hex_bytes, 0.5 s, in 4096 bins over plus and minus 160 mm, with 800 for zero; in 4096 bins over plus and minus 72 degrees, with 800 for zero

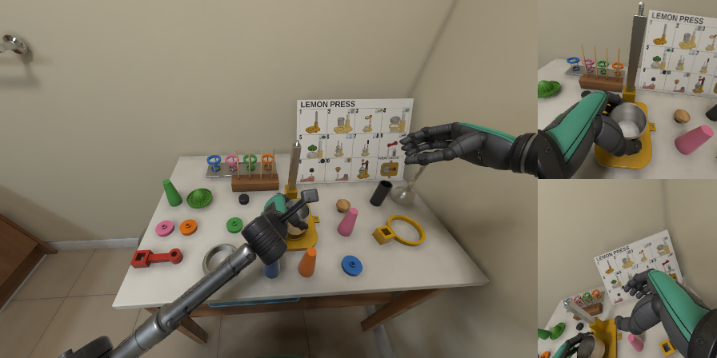R 294 227 332, -78 56 29, 36 1 93, 49, tips 15 15 124, 21 79 125, 4 79 125, -12 80 122, -27 82 109. L 81 431 320, 60 75 27, 41 0 -91, 67, tips 15 -9 125, 21 -93 127, 4 -88 126, -12 -87 122, -27 -87 110. Base. Camera 522, 1 68 73, 100 -1 0

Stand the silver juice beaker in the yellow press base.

8008008008008008007C780080080080080080080080080080080080080080080077A7E989280A7DF809754800800800800800800800800800800800800800800800800800800
